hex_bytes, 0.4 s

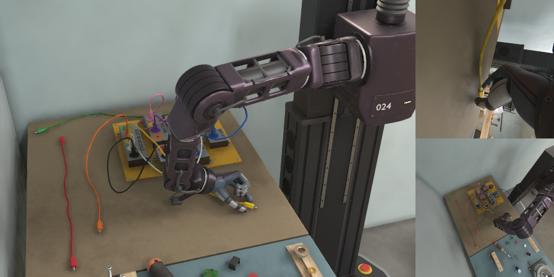R 85 822 969, 72 61 -32, 43 -3 90, 14, tips 13 21 104, 13 58 105, 5 36 62, -8 34 55, -18 33 50. Base. Camera 829, -1 55 84, 100 1 0

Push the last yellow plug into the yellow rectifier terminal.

8187FE810800800800E408048367FA7FC7C2800800800800800800800800800800800800800
